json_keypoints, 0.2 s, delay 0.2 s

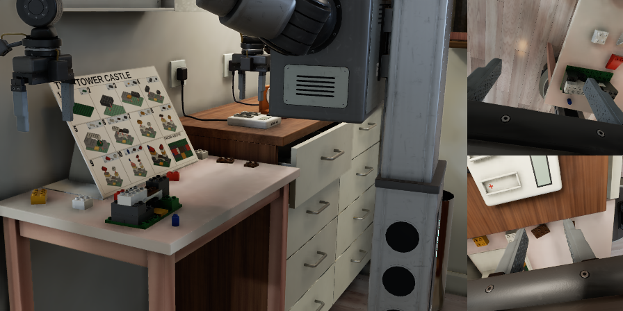R 389 -436 183, 0 1 -100, -100 10 0, 48. L 530 307 224, 1 0 -100, -7 -100 0, 110. Base. Camera -227 1251 441, 36 -90 -24, -93 -37 1
{"right": {"points": [388.7, -436.6, 302.9, 422.9, -439.3, 182.9, 354.9, -432.5, 182.9]}, "left": {"points": [528.6, 306.7, 344.1, 525.1, 241.8, 224.1, 534.0, 371.5, 224.0]}, "base": [0.0, 0.0, 0.000]}

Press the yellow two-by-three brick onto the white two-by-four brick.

{"right": {"points": [389.3, -437.2, 302.4, 423.4, -439.7, 182.4, 355.4, -433.0, 182.4]}, "left": {"points": [580.9, 254.1, 289.5, 569.9, 208.9, 169.7, 604.8, 294.0, 169.7]}, "base": [0.1, 0.0, 0.000]}
